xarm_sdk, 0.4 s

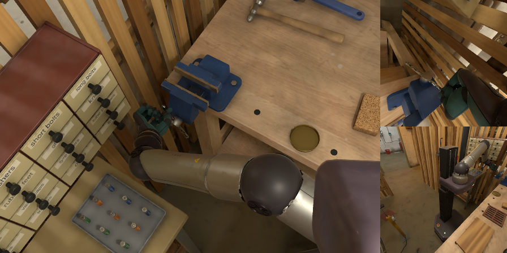R 171 698 108, 96 3 -27, -18 82 -54, 0, tips 21 43 80, 19 40 122, 6 44 75, -10 40 67, -22 39 60. Camera -142 266 1098, 28 32 -91, 55 -82 -12
arm.set_servo_cartesian([171.3, 698.2, 108.0, -116.4, 53.1, -109.7])
arm.set_gripper_position(0)
arm.move_thumb(20.5, 43.4, 80.4)
arm.move_index(18.5, 40.2, 121.6)
arm.move_middle(6.1, 43.6, 74.7)
arm.move_ring(-10.2, 40.0, 66.6)
arm.move_little(-22.1, 38.5, 59.8)

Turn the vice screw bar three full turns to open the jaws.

arm.set_servo_cartesian([159.7, 729.0, 83.8, -116.5, 53.1, -109.6])
arm.move_thumb(21.0, 44.6, 80.3)
arm.move_index(17.2, 45.9, 123.3)
arm.move_middle(6.0, 43.4, 75.5)
arm.move_ring(-10.2, 40.0, 66.5)
arm.move_little(-22.0, 38.5, 59.7)
